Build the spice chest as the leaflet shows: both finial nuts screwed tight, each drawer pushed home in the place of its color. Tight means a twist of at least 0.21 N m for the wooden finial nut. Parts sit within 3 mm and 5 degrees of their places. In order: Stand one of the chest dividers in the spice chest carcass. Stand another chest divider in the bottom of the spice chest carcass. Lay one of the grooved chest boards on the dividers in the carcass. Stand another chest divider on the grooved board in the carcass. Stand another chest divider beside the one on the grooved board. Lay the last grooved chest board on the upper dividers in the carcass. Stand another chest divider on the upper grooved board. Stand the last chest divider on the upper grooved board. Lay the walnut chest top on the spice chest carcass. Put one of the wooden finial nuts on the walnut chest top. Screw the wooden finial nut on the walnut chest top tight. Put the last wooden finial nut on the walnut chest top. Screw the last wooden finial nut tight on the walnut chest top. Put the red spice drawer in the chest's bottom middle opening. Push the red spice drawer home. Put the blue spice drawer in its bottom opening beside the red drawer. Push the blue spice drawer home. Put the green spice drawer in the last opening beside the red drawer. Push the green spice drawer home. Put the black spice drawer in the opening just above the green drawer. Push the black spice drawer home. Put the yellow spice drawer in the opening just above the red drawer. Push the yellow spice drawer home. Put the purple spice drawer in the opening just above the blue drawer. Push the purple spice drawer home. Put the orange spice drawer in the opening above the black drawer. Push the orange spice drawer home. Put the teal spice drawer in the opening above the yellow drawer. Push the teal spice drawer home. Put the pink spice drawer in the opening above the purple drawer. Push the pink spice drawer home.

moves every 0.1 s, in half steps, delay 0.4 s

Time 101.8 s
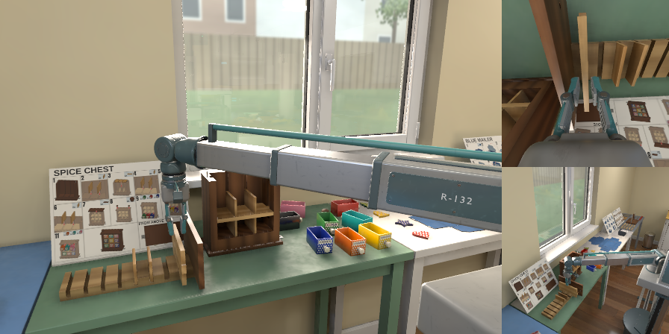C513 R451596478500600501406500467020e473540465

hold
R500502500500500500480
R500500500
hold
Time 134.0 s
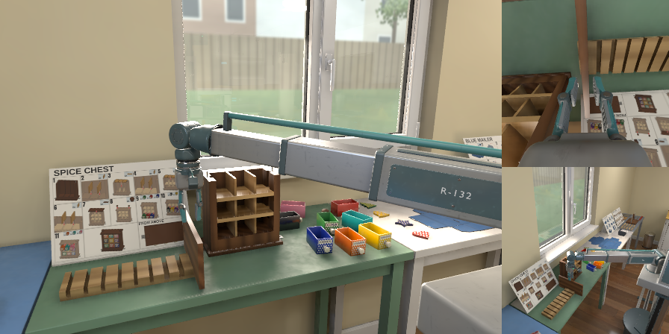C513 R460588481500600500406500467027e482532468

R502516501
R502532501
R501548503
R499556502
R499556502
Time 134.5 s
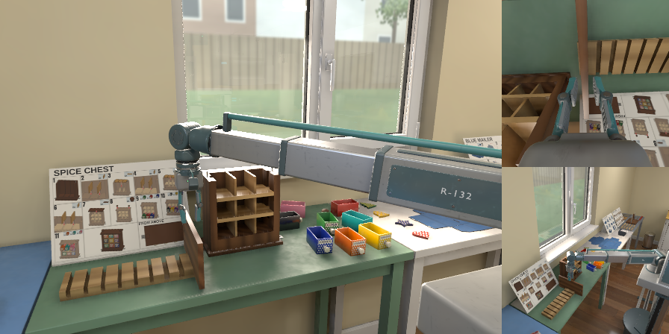C513 R460588481500600500406500466027e482533468

R500550500499502502500
R500536500
hold
R500506500500500500500
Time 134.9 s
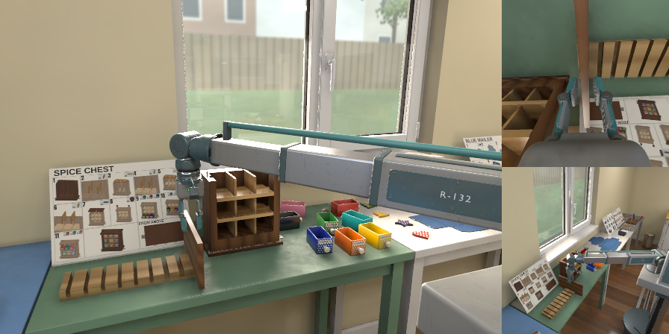C513 R460595481500600500406500466027e482538468

R500500500500500500473
hold
R500500500
hold
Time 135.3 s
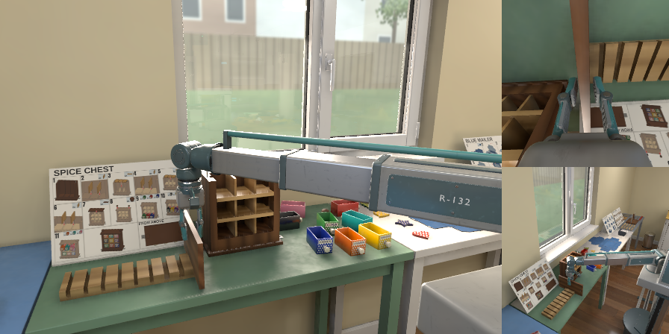C513 R460601481500600500406500467027e482544468

hold
hold
hold
hold
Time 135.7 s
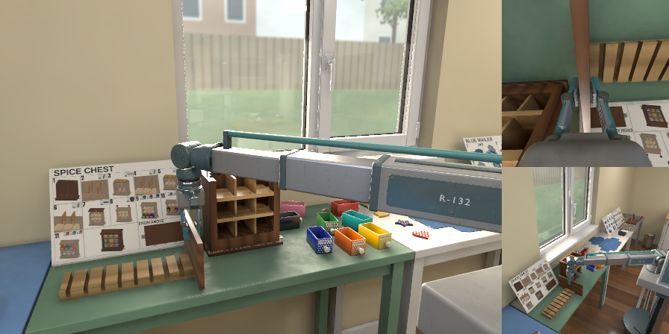C513 R461601481500600500406500467014e482544468

R500478500
R500452500
R498420499499502502500
R496400498498508508500
R492382498495522522500
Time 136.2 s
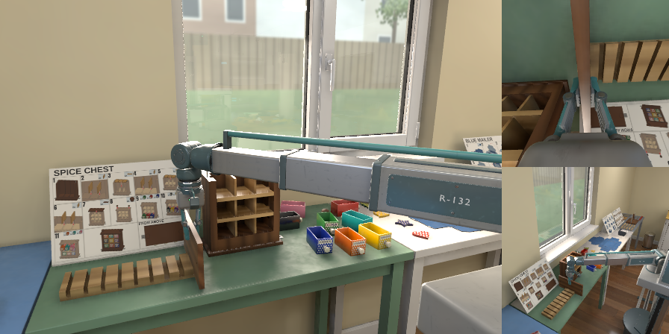C513 R461601481500600500406500467014e482544468

R488370498491538538500
R485364499492552554500
R487364500494560562500
R493368505498564567500
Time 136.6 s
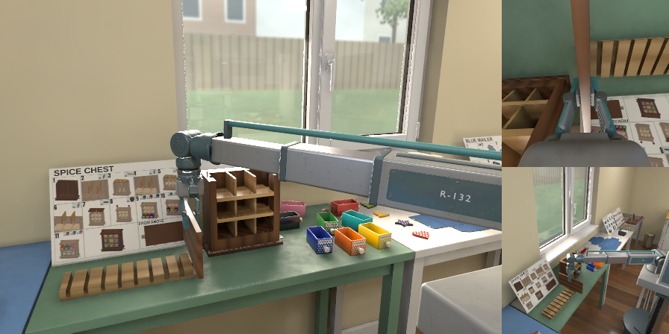C513 R460591481498600499405498468014e482536468

R502368508503566567500
R520374517509566568500
R539384525517566566500
R564408536524564565500
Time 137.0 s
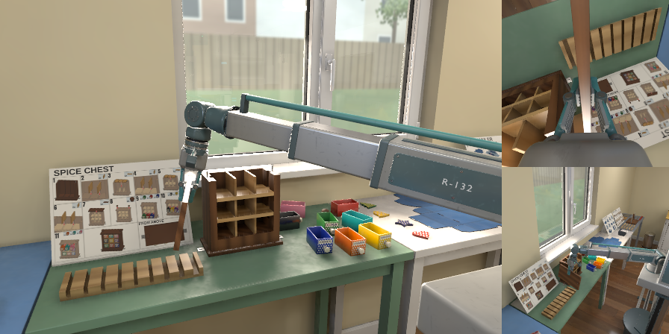C513 R458570481473596499404473493014e494519468

R583430544529564561500
R601462553535566557500
R608484557539566555500
R600504551541558547500
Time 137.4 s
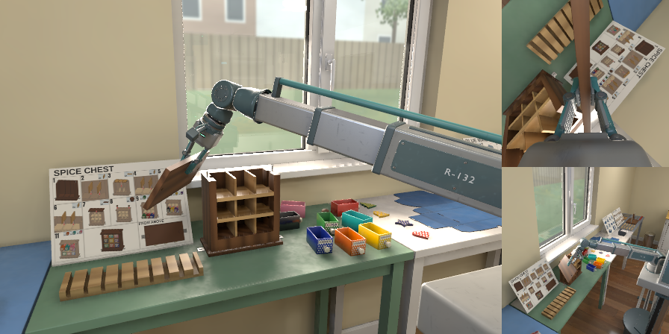C513 R460550483443580519424440524014e513510459

R588514544539550537500
R575520538539544530500
R566526537537540524500
R562532537536538521500
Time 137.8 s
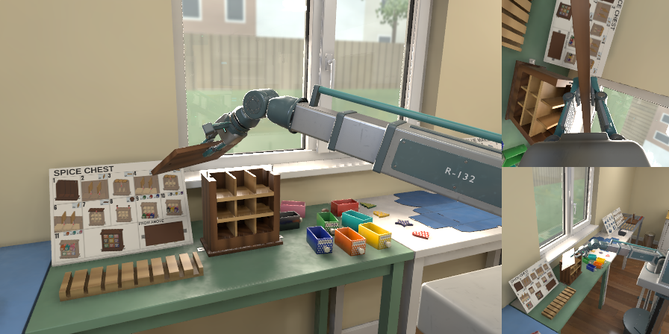C513 R474541492435552554460415533014e532517447

R559536538535536519500
R554542542532534517500
R544552550527528512500
R531558553520522509500
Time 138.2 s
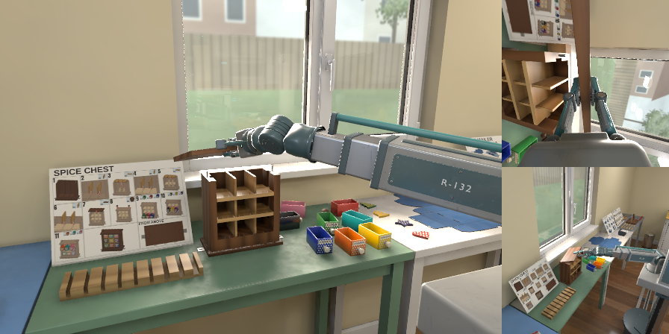C513 R488544499445526580485403521014e540532439

R512558550
R501548537505506503500
R497530523
R498516512
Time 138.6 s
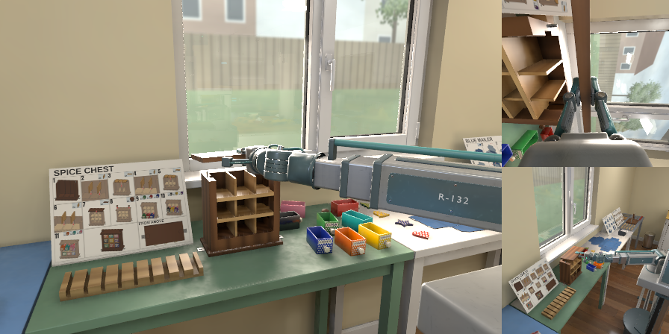C513 R497550505460506592498400505014e541547439

hold
hold
hold
R500498500502500501500
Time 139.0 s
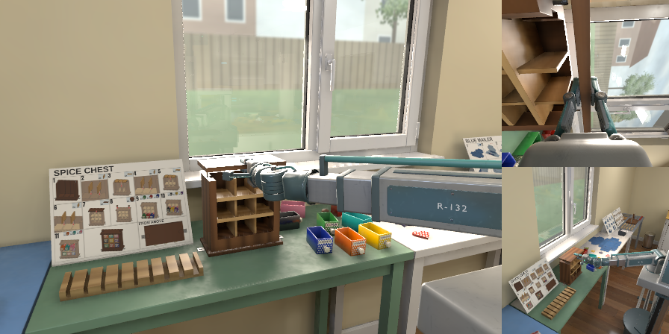C513 R498559512465500594500400500014e539556444

hold
hold
hold
R498502499503500499500
R499506497504500500500
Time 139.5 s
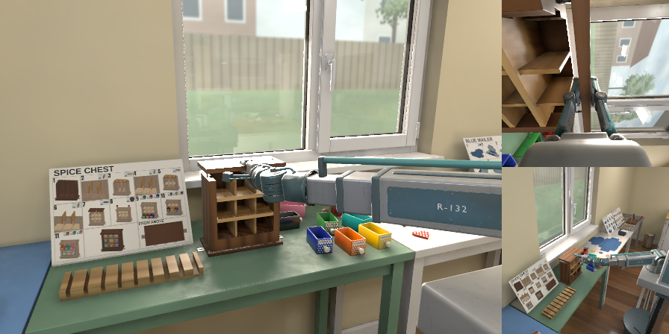C513 R498560513465500594500400501014e538557445

R499508497
R501508498
R500510500
R500512500
hold
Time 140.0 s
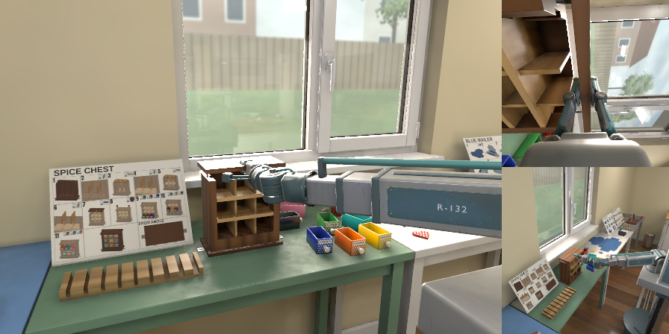C513 R498560513465499594500400499014e538558445

hold
hold
hold
R500508500
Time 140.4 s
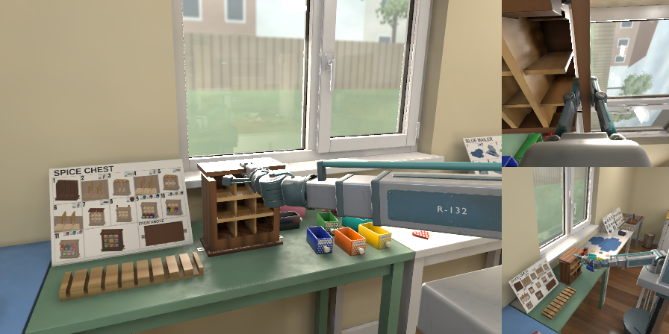C513 R498562513465499594500400499014e538560445

R500516500
R500522500
R500522500
R500516500
hold
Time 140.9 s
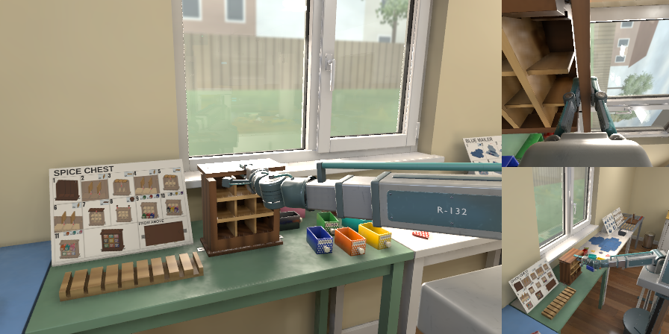C513 R498563513465499594500400499014e538560445

hold
hold
R500504500500500500512
hold
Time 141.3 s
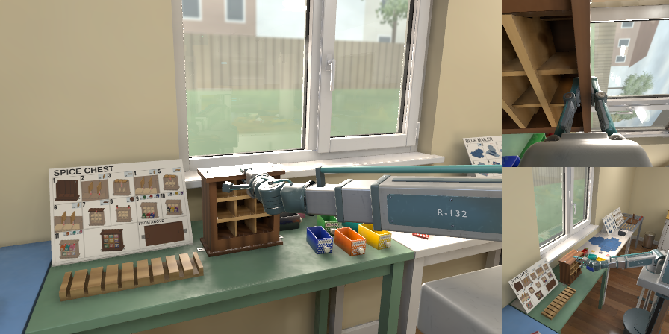C513 R498566513465499594500400499014e538563445

hold
hold
hold
hold
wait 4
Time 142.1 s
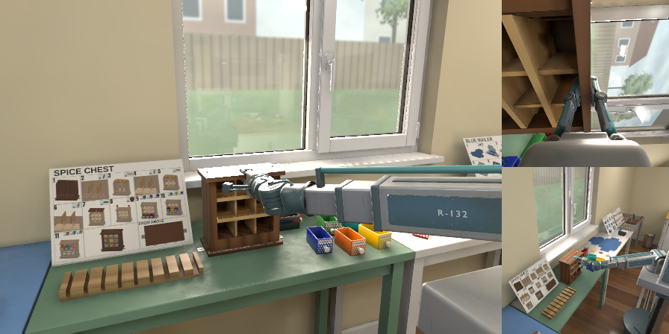C513 R498566513465498594501400499016e538564445

R510498476
R518498453
R530494430
R539490423
R553476438496500498500
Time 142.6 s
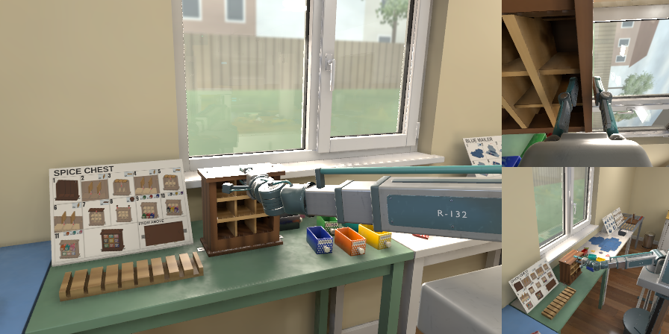C513 R498567513465498594501400499026e538564445

R570460462490500497500
R590446496481502492500
R605442524472502489504
R607450546465500486500
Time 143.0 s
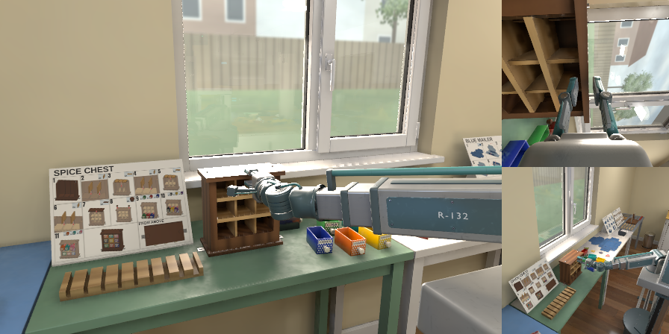C513 R503566502465499594500400499026e542563437

R603460557462500487508
R599474570458498485500
R598488584454500485503
R595504594450498483500
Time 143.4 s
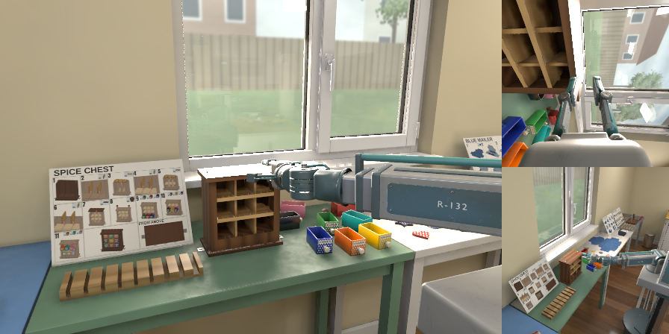C513 R518558502466511594496401510026e555553433

R592520601449498482504
R585534604449498482500
R579546607449498480503
R573556609449500480500
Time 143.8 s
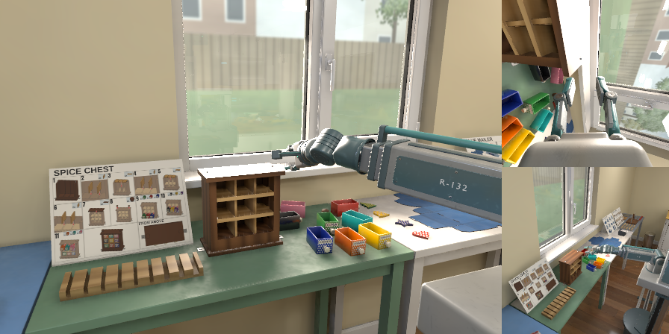C513 R534554514468535588488406533037e568538443

R569564609449500480500
R565572607449500482500
R562578605449500482500
R558582603449500482500
